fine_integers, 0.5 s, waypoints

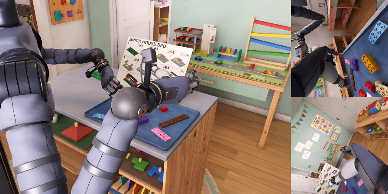R 443 -243 1174, 40 92 3, 90 -39 -19, 96, tips 15 -12 123, 21 106 124, 4 106 125, -13 107 122, -28 104 102. L 423 169 904, 64 -42 -64, 56 83 0, 68, tips 15 10 124, 16 -103 125, 6 -44 74, -10 -40 66, -21 -39 60. Base. Camera 123 -782 1421, 36 80 -47, 92 -40 2
44281,-24251,117369,-15269,-8033,-13831,9600,1495,-1205,12306,2111,10564,12424,395,10632,12533,-1254,10667,12163,-2813,10436,10223,42281,16896,90363,6669,21906,-3065,6783,1519,954,12373,1551,-10294,12456,595,-4365,7418,-970,-3963,6647,-2096,-3887,6004,0,0,0

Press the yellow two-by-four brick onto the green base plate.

44292,-24235,117369,-15271,-8034,-13831,9600,1492,-1200,12307,2112,10562,12425,393,10631,12533,-1256,10666,12164,-2814,10435,10224,42647,17824,84534,6768,21886,-3123,5113,1528,-454,12576,1555,-8885,12672,595,-4364,7313,-970,-4063,6497,-2085,-3885,5904,0,0,-1
